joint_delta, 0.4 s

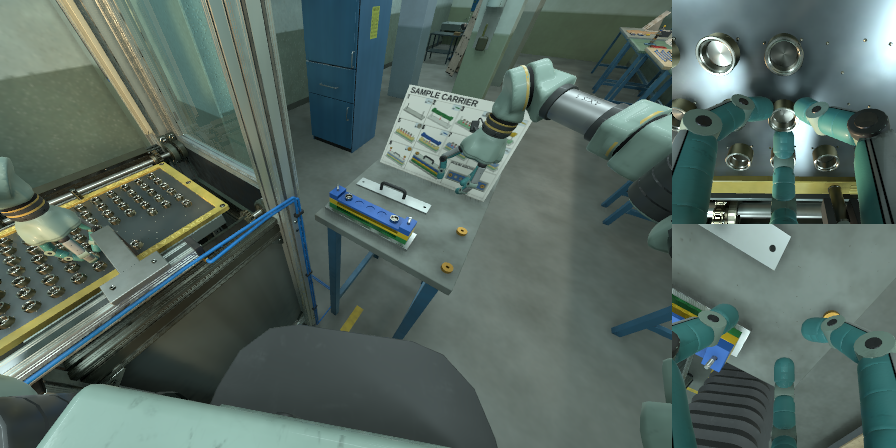R joints 100 32 -96 60 -110 105 -66, 640 -245 160, 6 12 -99, -48 -87 -14, 48, tips 0 -47 147, 21 12 147, -21 13 146. L joints 99 87 -105 71 -119 101 -46, 348 690 54, 0 0 -100, 100 3 0, 21, tips 0 18 147, 16 -9 147, -16 -10 147. Torso joints 397. Base. Head 8 47. Camera 105 13 531, 67 9 -73, 14 -99 0

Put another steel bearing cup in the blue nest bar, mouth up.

R500500500500500500500501t500500500i500500499m500500500 L526503518504459557475485t500496499i494503498m505504498 B500500500 E499500
